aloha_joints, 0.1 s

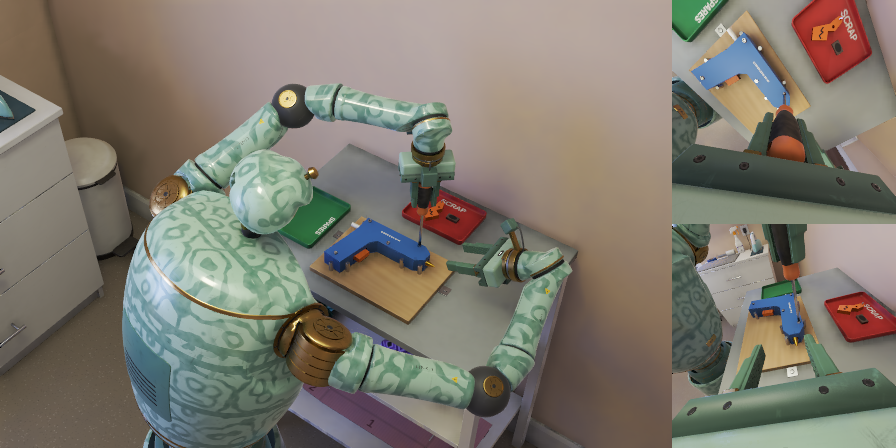R joints 83 46 -52 81 -80 105 -104, 565 -165 123, -24 88 -41, 96 27 -1, 56. L joints 140 -3 -105 62 -90 111 -99, 564 -41 197, 0 -1 -100, 83 -55 0, 30. Torso joints 149. Base. Camera -444 -1041 1514, 43 56 -70, 79 -61 0
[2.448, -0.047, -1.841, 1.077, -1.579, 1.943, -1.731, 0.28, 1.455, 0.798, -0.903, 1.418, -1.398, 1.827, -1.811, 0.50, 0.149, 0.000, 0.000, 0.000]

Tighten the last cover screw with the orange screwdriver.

[2.443, -0.041, -1.842, 1.090, -1.579, 1.936, -2.263, 0.00, 1.456, 0.797, -0.904, 1.415, -1.398, 1.828, -1.812, 0.50, 0.149, 0.000, 0.000, 0.000]
